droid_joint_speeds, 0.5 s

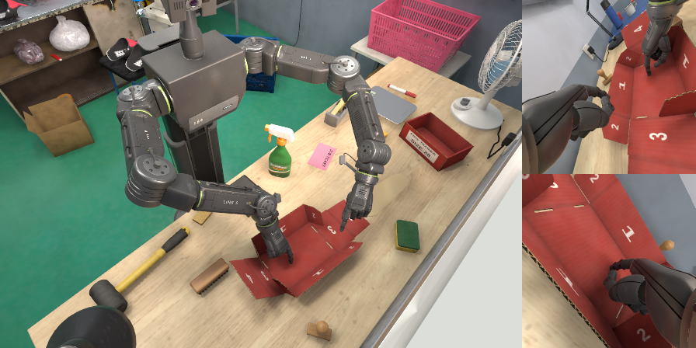R joints 99 24 -125 95 63 -54 77, 553 -98 17, -15 -14 -98, 98 10 -16, 0, tips 28 66 79, 25 99 99, 5 34 53, -9 31 49, -19 31 46. L joints 91 35 -103 70 123 -40 -40, 640 114 111, 7 -12 -99, -51 85 -14, 0, tips 27 -66 79, 24 -92 102, 4 -34 54, -8 -32 50, -18 -32 46. Torso joints 768. Base. Camera 838 -388 919, -47 39 -79, 63 77 0

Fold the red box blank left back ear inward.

[0.00, 0.00, 0.00, 0.01, 0.00, 0.00, 0.01, 1.00, 0.000, 0.000, 0.000, -0.002, -0.014, 0.004, 0.000, 0.000, 0.000, 0.000, 0.000, 0.000, 0.000, 0.000, 0.000, -0.31, -0.28, 0.20, -0.80, 0.14, -0.08, -0.38, 1.00, 0.000, 0.000, 0.000, 0.000, 0.000, 0.000, 0.000, 0.000, 0.000, 0.000, 0.000, 0.000, 0.000, 0.000, 0.000, 0.000, 0.000, 0.000, 0.000]
